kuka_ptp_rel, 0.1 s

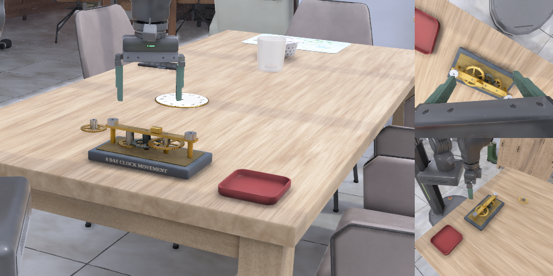R joints 45 30 94 0 56 -45, 323 -361 937, 0 0 -100, 0 100 0, 110. Torso joints 426. Base. Camera -1068 -253 1301, 94 -16 -31, -15 -99 4

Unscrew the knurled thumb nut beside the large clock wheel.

PTP_REL {A1 -0.06, A2 0.05, A3 -0.04, A4 -0.03, A5 0.01, A6 0.07}
SET_base({forward 0.9, left -13.0, turn_left 1.87})
